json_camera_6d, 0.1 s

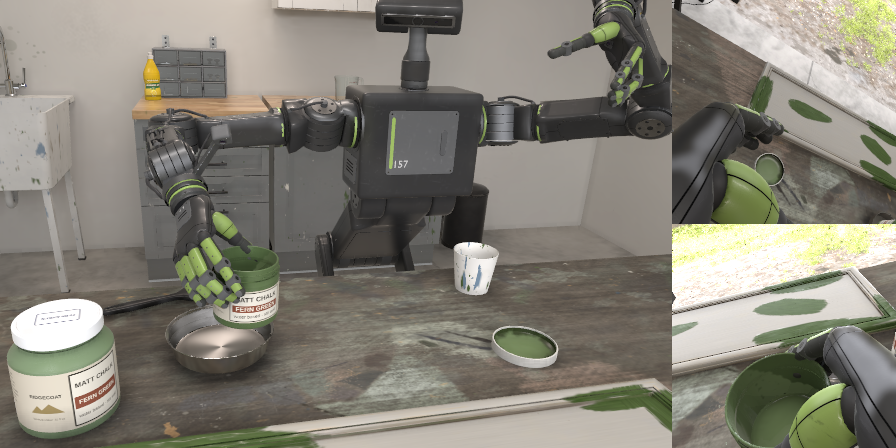R -122 70 766, 70 71 9, -19 30 -94, 90, tips 15 -8 124, 21 101 126, 4 93 127, -12 95 121, -28 106 101. L 386 -239 857, -81 54 -20, -55 -61 57, 96, tips 15 12 123, 21 -106 124, 4 -106 125, -13 -107 122, -28 -104 102. Camera 1251, 4 -94 -34
{"right": {"position": [-0.122, 0.070, 0.766], "rotation": [0.688, -0.640, -0.342, -0.187, 0.299, -0.936], "gripper": 0.090, "thumb": [0.015, -0.008, 0.124], "index": [0.021, 0.101, 0.126], "middle": [0.004, 0.093, 0.127], "ring": [-0.012, 0.095, 0.121], "little": [-0.028, 0.106, 0.101]}, "left": {"position": [0.386, -0.239, 0.857], "rotation": [-0.188, -0.576, -0.796, -0.549, -0.610, 0.571], "gripper": 0.096, "thumb": [0.015, 0.012, 0.123], "index": [0.021, -0.106, 0.124], "middle": [0.004, -0.106, 0.125], "ring": [-0.013, -0.107, 0.122], "little": [-0.028, -0.104, 0.102]}}

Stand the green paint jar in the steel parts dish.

{"right": {"position": [-0.149, 0.074, 0.754], "rotation": [0.660, -0.630, -0.410, -0.271, 0.309, -0.912], "gripper": 0.075, "thumb": [0.016, 0.013, 0.128], "index": [0.020, 0.089, 0.128], "middle": [0.004, 0.084, 0.126], "ring": [-0.012, 0.095, 0.121], "little": [-0.028, 0.106, 0.101]}, "left": {"position": [0.386, -0.239, 0.857], "rotation": [-0.187, -0.577, -0.795, -0.549, -0.609, 0.572], "gripper": 0.096, "thumb": [0.015, 0.012, 0.123], "index": [0.021, -0.106, 0.124], "middle": [0.004, -0.106, 0.125], "ring": [-0.013, -0.107, 0.122], "little": [-0.028, -0.104, 0.102]}}
